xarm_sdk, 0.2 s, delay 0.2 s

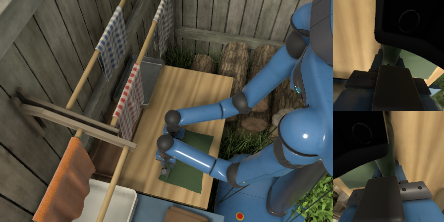R 509 21 18, -1 0 -100, 100 -1 -1, 32. L 508 144 16, 0 0 -100, -100 1 0, 33. Base. Camera 289 687 1423, 19 -50 -85, -96 -28 -5
right.set_servo_cartesian([509.1, 21.2, 17.5, -179.7, 0.0, 89.5])
right.set_gripper_position(291)
left.set_servo_cartesian([507.8, 144.3, 16.4, 179.8, -0.1, -90.3])
left.set_gripper_position(294)
base.move(0.0, 0.0, 0.0)

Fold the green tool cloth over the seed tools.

right.set_servo_cartesian([508.9, 20.2, 16.1, -180.2, 0.0, 89.5])
right.set_gripper_position(255)
left.set_servo_cartesian([508.8, 145.3, 16.5, 179.8, -0.1, -90.0])
left.set_gripper_position(265)
base.move(0.0, 0.1, 0.0)
